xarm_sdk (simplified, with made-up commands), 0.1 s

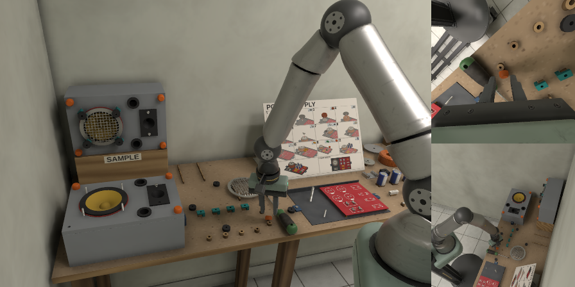R 361 -220 46, -12 -9 -99, 99 0 -12, 28. Base. Camera 295 597 670, 26 -85 -45, -95 -31 4
arm.set_servo_cartesian([361.2, -219.6, 46.0, -173.2, 5.2, 90.7])
arm.set_gripper_position(217)
base.move(0.0, 0.0, 0.0)

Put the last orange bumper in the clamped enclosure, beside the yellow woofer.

arm.set_servo_cartesian([360.2, -219.1, 34.4, -173.2, 5.1, 90.7])
base.move(0.2, 0.1, 0.0)
